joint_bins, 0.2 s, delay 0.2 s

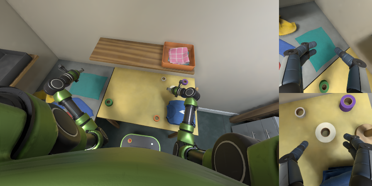R joints 10 -3 102 44 -74 73, 564 -231 75, 53 -7 -85, -14 -99 0, 93, tips 0 -56 146, 12 55 147, -12 55 147. L joints 47 -1 126 50 -79 88, 488 503 270, 59 40 -71, 70 -69 20, 47, tips 0 33 145, 12 -31 146, -12 -32 147. Torso joints 663. Base. Camera 95 9 869, 45 6 -89, 13 -99 0

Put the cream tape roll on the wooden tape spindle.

128 133 114 130 134 121 185 128 130 128 128 126 128 128 126 128 128 128 128 128 128 128 95 128 128 128 128 128 128 128 128 128 128 128 128 128
